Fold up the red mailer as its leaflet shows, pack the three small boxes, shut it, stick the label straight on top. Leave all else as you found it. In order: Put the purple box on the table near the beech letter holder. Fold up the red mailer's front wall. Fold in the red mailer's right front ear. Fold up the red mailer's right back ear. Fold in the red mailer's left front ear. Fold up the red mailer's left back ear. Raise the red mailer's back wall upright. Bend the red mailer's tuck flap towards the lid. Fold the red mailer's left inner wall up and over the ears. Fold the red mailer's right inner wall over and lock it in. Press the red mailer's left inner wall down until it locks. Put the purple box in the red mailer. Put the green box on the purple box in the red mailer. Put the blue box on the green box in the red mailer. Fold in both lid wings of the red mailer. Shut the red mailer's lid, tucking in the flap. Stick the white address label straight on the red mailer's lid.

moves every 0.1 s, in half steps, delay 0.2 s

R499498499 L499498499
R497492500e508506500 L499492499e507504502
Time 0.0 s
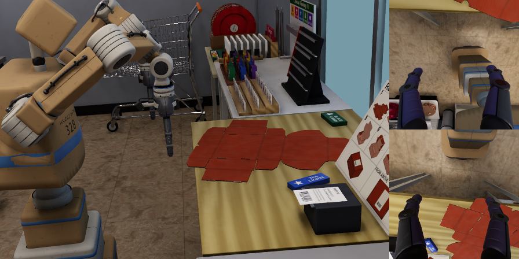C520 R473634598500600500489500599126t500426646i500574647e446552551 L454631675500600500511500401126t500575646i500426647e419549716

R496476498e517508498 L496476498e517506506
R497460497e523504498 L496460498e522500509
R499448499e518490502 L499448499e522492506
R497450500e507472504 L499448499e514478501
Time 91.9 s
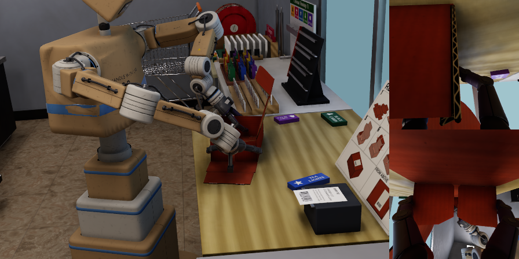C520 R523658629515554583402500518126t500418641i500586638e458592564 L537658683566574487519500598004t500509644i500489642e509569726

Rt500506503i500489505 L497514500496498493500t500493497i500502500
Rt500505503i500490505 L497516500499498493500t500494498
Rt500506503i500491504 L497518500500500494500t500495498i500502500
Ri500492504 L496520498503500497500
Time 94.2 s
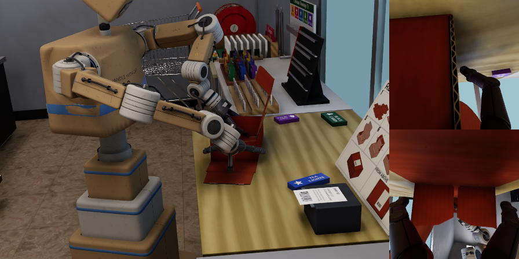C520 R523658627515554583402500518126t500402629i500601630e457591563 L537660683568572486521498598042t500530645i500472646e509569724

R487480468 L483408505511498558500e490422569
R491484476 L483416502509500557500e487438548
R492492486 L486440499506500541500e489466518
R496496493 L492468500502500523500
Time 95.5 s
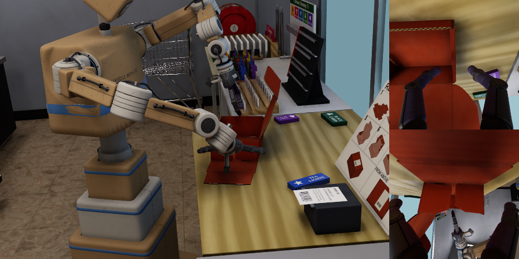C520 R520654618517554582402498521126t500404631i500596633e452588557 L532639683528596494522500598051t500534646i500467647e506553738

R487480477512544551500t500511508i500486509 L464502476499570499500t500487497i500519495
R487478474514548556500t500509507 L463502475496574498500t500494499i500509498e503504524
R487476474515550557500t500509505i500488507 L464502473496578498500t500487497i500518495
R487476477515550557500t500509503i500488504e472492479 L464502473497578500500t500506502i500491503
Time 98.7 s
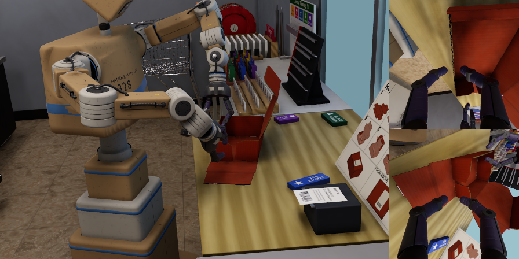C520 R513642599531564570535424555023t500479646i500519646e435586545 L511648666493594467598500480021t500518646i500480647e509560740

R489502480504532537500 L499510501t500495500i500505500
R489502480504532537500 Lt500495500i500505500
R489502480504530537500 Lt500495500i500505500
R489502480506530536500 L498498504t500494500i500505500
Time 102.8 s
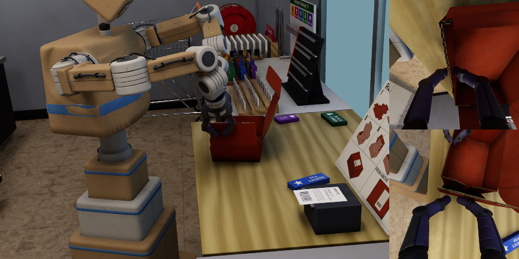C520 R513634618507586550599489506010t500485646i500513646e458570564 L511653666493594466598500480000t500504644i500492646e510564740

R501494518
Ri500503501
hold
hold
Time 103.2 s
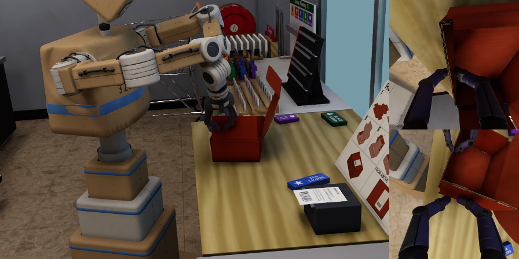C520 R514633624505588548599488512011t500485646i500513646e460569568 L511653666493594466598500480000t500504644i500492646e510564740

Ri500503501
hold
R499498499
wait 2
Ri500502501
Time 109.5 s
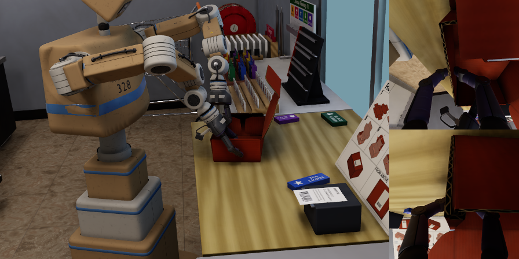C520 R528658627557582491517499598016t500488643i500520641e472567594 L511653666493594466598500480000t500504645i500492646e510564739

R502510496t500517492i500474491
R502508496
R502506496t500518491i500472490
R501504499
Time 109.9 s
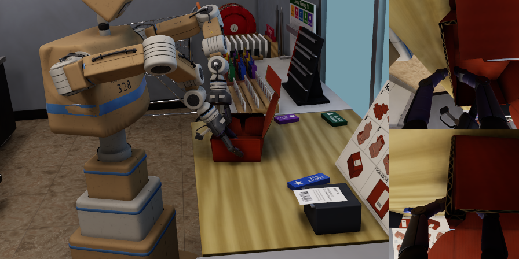C520 R528658627558581491517499599015t500487643i500519641e472567594 L511653666493594466598500480000t500504645i500492646e510564739

R501502499499502499500t500520490i500472489
R501500499
R500500497500502497500t500522488i500472488
R500500497503500494500i500471487
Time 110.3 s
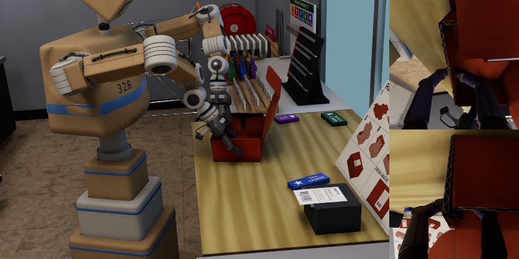C520 R528658627558581491517499598013t500488643i500517641e472567594 L511653666493594466598500480000t500504644i500492646e510564739

R500500497504500493500t500525486i500469485
R499500499506502492500t500526486i500468485
R500500500504502493500t500526485i500469484
R497498503504500496500t500523487i500474487 Lt500474484i500542466
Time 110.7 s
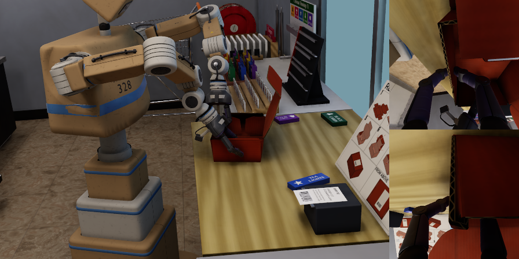C520 R528658627562578493518495598003t500491642i500511640e471568592 L511653666493594466598500480000t500504644i500492646e510564740

R499498501503500497500t500524486i500473486
Rt500525485i500471484
hold
hold
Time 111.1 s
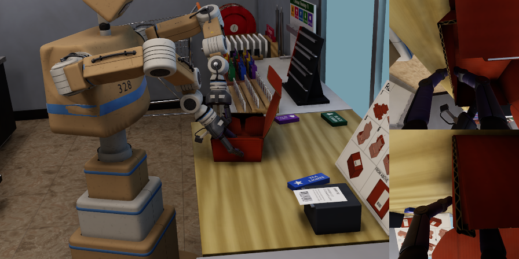C520 R528658626563577494518493598003t500492643i500511641e471568591 L511653666493594466598500480000t500504645i500492646e510564740

R498500504t500520490i500477489 Lt500479488i500537473
R498502504500500497500t500514493i500485494 Lt500484492i500530481
R498502504499500496500t500511495i500490497 Lt500488495i500526485
R498506504497500494500t500509497i500493499e505506514 Lt500490496i500522488
R498508504497500494500t500507497i500495499 Lt500491496i500520489
R498508504497500494500t500506498i500497500 Lt500492497i500518491
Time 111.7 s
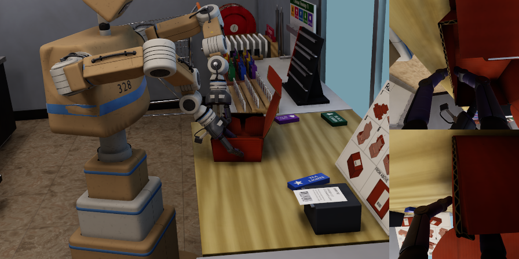C520 R528658627565576493518494598004t500491643i500511642e472568592 L511653666493594466598500480000t500505645i500492646e510564740

R498510504497500494500t500505498i500499500 Lt500493497i500516491
R498512504497500494500i500499501 Lt500494497i500515492
R498514504497500494500t500504499i500500501 Lt500494498
R498514504496500496500 Li500514493
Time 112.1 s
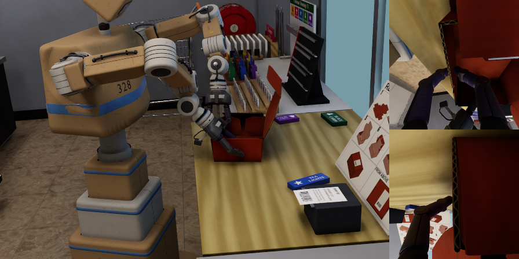C520 R528658627569572491518495598005t500491644i500512642e472569594 L511653666493594466598500480000t500506646i500492646e510564740

R497516506494500497500t500502500 Lt500495498
R497516506494500497500 Li500513494
R497516506493500498500
R497518506493500498500
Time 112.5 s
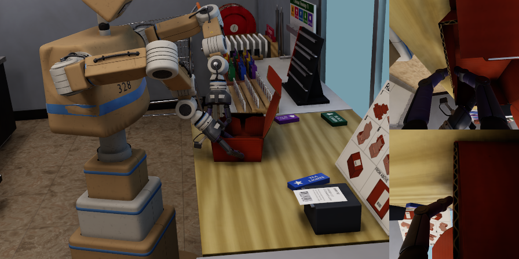C520 R528660626572569489517498598006t500491643i500513643e473571597 L511653666493594466598500480000t500506646i500492646e510564740

R497520506490500498500
R497524506490502498500e509534524
R498524507t500504499i500497500e506538519
R500526506495504494500e508542517
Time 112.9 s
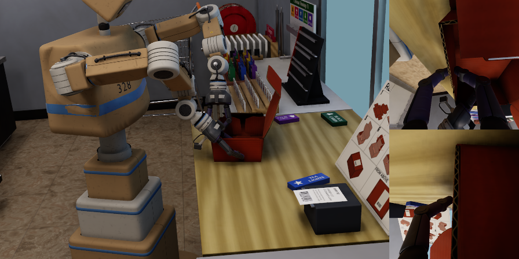C520 R528660626571569486516503599006t500491644i500513643e473572598 L511653666493594466598500480000t500506645i500492646e510564740

R500524506493504493500e505538526
Re505534528
R500524506
hold
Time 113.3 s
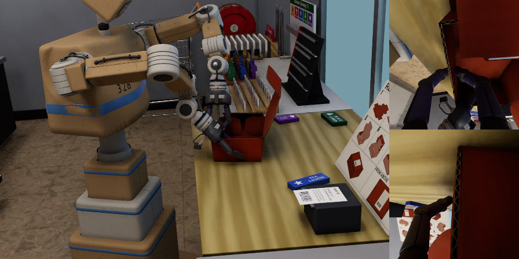C520 R528660627570570486515504599006t500491644i500513644e473573597 L511653666493594466598500480000t500506645i500492646e510564740

hold
R500526506 Lt500497499i500506497
Lt500499500i500501500
R498528504 Lt500502500i500498500
R498532504 L499500501t500505500i500496500
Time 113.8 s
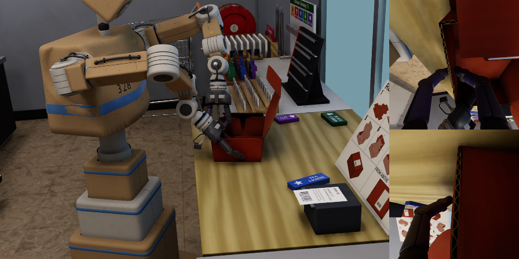C520 R528660627570570487515504599005t500491644i500513644e473573597 L511653666493594466598500480000t500506645i500491646e510564740

L499490501t500513500i500489500
R500532506 L501472501500498500500t500528500i500477500
R499498501500500500500 L501502501500500500500t500526500i500477500
L499516501t500516500i500483500
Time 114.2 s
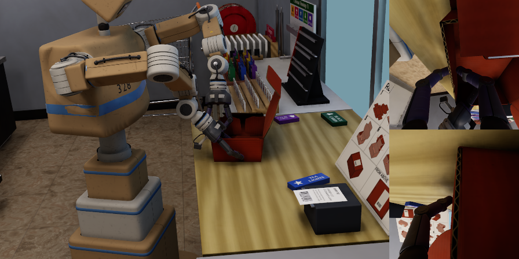C520 R528660627569571487515504599005t500491644i500513644e473573596 L511651666493594466598500480023t500520646i500481646e510563740

Rt500505499i500495499
hold
Rt500505499
Rt500506498i500494498 L497490500
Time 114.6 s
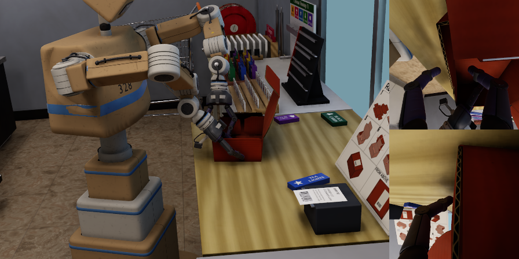C520 R528660627569572487515503599005t500491644i500514644e473573596 L512653666493594466598500480055t500536646i500464646e510564740

R499500501499502499500 L499472501500498500500
R499500501499502501500i500493498 L500448506499494501500
R499498501501500504500 L502424511497488503500
R499498501501500507500 L511412523494476511500
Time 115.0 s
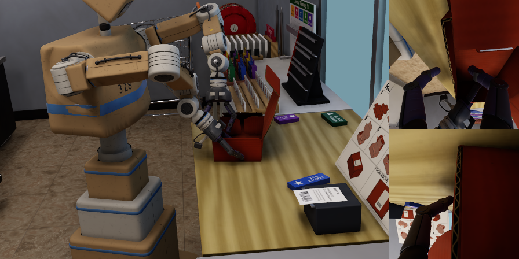C520 R528660627568572487515504599005t500492644i500514645e473573596 L512648666493594466598500482056t500536646i500464646e510561741

R500498500501502507500 L523418542488462522500
R501498501501502507500 L533430562480448532500e488502610
R501498501501502510500 L540440575476440539500e481520627
R500498500501502510500 L541452582473438541500e471532625
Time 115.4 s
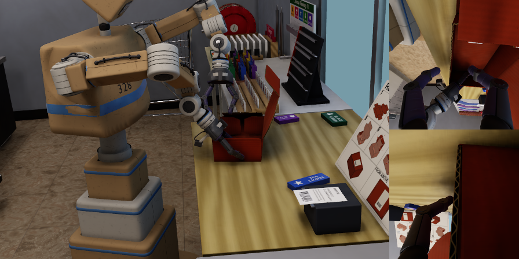C520 R528660627564575487516504599005t500492645i500514645e473572595 L516631674491589456599513507056t500536646i500464646e507557758

R499498499501502510500 L544468588473438541500e463544622
R500498500503500509500 L543488594475438540500e456558612
R500498500504500510500 L542504598476440539500e448560603
R499498499504502510500 L542516598475440537500
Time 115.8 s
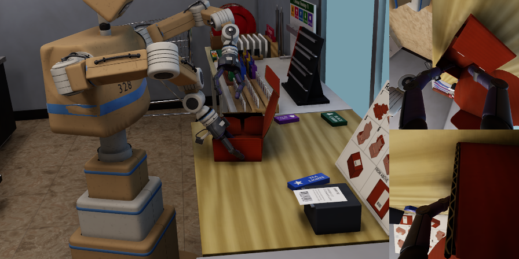C520 R528660627559580487516504599005t500492645i500514645e473571595 L526624692491576436579545542056t500536646i500464646e499565784

R499498499501502510500 L541524588475442537500
R499498499501500507500 L534536566473444539500
R499498499501500504500 L524552532469444540500
L514556501469452534500
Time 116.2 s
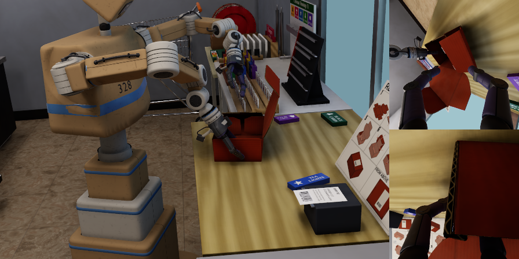C520 R528660627554583487517504599005t500492645i500513645e473571595 L535629710503561421540572557056t500536646i500464646e487577800

L506548489475464526500
R499498499501500501500 L502530487484478515500
hold
L497500494499496501500
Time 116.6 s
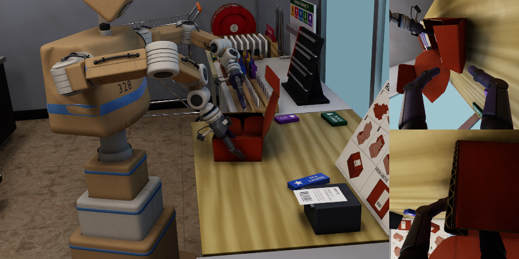C520 R528660627553584488517504599005t500492645i500514645e473570595 L537639709514548414509586550056t500536646i500464646e484585803

hold
hold
Rt500508497i500489496 L493510487497500500500
R497500500t500518491i500476487 L491522473494498500500
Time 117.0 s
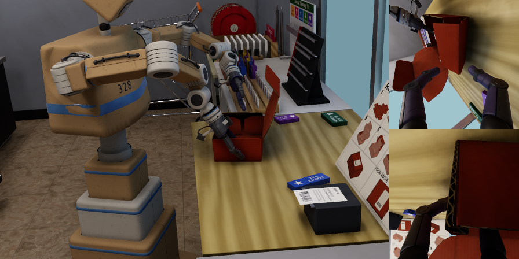C520 R528660627553584488517504599005t500492645i500514645e473570595 L537640709515548414508587549056t500536646i500464646e483586803

Rt500527483i500463476 L487532457494496500500
R497502500t500527482i500462474 L488530449494496500500
Rt500527482 L486518447e528512474
R497502500t500527483i500462475 L488502449501500499500
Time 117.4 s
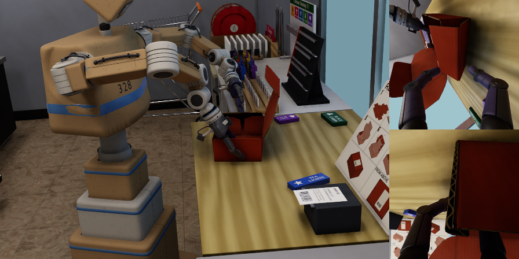C520 R528660627553584488517504598002t500494644i500513644e473571595 L536646701517544412506589546056t500536646i500464646e487590800

L492488453510500499500
R497504500 L492484453520500498500
L492486453537500496500
L490492454553500492500
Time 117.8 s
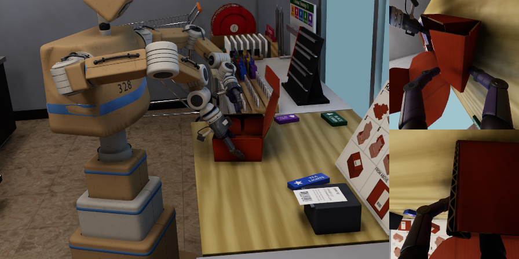C520 R528660627553584488517504598002t500494644i500513644e473571595 L534645691517550415507586551056t500536646i500464646e493588795

L493498460565500491500
L494504467577500489500e573410355
L498508474580498486500e559402325
L501508483578496482500e534412307
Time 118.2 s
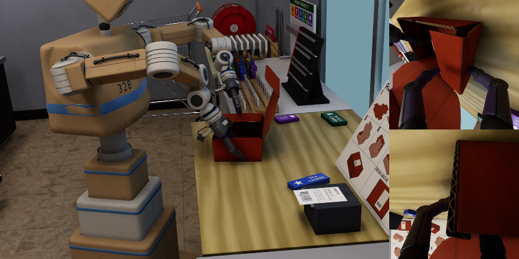C520 R528660627553584488517504598002t500494644i500513644e473571595 L533646684521580444512555583056t500536646i500464646e506575775

L506508492570494476500
L510510502555494471500t500500501
L511514512534496471500
L511520517519496477500i500504501
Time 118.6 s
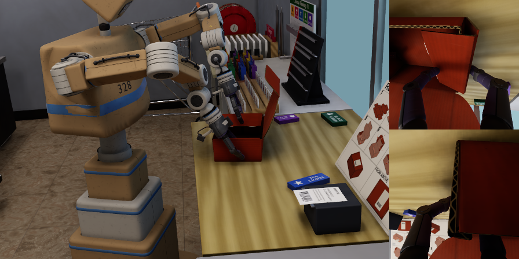C520 R528660627554584488517503599002t500494644i500513644e473571595 L534648683536592486514510598060t500537646i500460646e510561741

L509524522509496483500t500500499i500507501
L506524521506498492500t500500499i500512501
Li500517502
Li500521501
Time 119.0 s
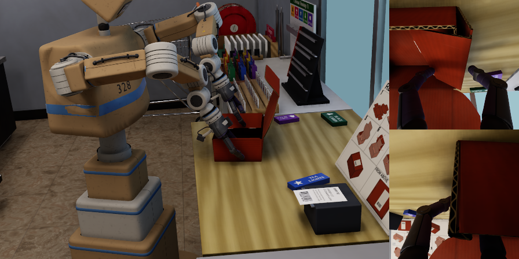C520 R528660627554583488517503599002t500494644i500513644e473571595 L536649684548587490515503599069t500537646i500451645e509562736

Li500524501
Li500527500
Li500529500
Li500531499
L504520516i500533498
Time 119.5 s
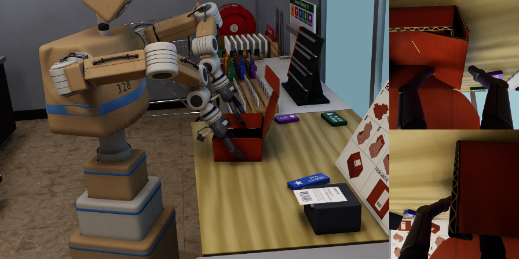C520 R528660627554584488517503599002t500494644i500513644e473571595 L536649684548587489515505599068t500537646i500452646e510562737

Li500535497
Li500536497
Li500538496
Li500539495
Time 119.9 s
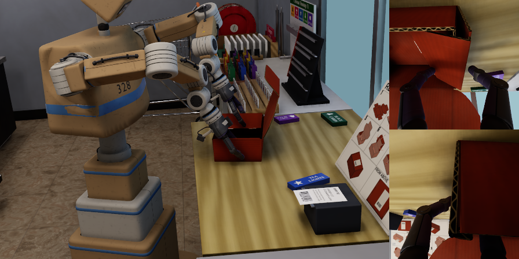C520 R528660626554584488517503599002t500494644i500513644e473571595 L536649683548587488515505599066t500537646i500454647e510562737

Li500540494
Li500541493
Li500543492
Li500544491
hold
Li500544490
Li500544489
Li500545488
hold
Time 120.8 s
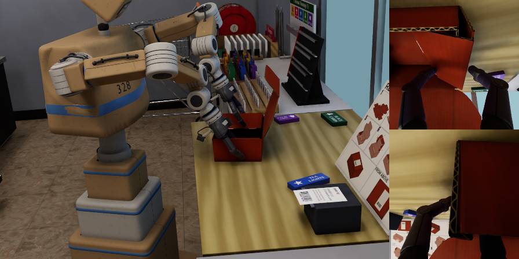C520 R528660626554584488517503599002t500494644i500513644e473571595 L536649683548587488516505599064t500537646i500456647e510562737

Li500544488
hold
Li500544487
L505518526510496502500t500495500i500526496
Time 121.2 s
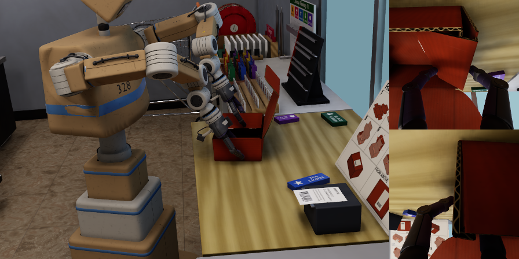C520 R528660627554584489517503599002t500495644i500513644e473571595 L536649683548587488515505599062t500537646i500459647e510562737

L505514526505498506500i500517499
L505508523498500510500i500514499
L502498517487502518500t500501500i500503500
L501488510479502522500t500496499i500512499
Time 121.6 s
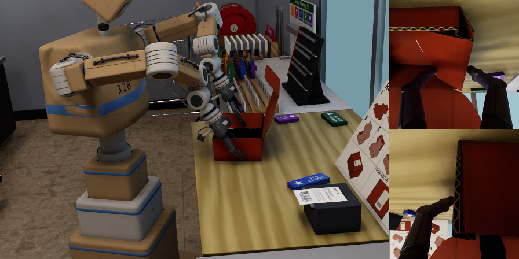C520 R528660627554584488517503599002t500495644i500513644e473571595 L536650684545588485516509598062t500532646i500454647e510563741

L497486500480504519500i500511499
L496488490487504512500i500508499
L495494483
L494502481506500500500t500493499i500507499
